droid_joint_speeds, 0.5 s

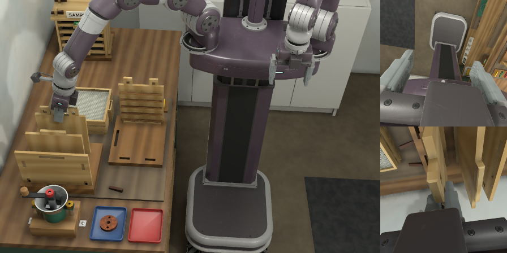R joints 55 42 18 81 -16 28 -133, 323 -623 243, 1 -24 -97, 100 2 0, 9. L joints -25 -7 6 134 0 47 25, 273 86 413, 0 0 -100, 0 -100 0, 94. Torso joints 907. Base. Camera 1491 -185 1457, -69 -1 -72, -5 100 3

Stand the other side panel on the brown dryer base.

[-0.33, -0.59, 0.43, 0.60, -0.52, -0.33, 0.87, 1.00, 0.00, 0.00, 0.00, 0.00, 0.00, 0.00, 0.00, 0.00, 0.000, 0.000, 0.000, 0.000]
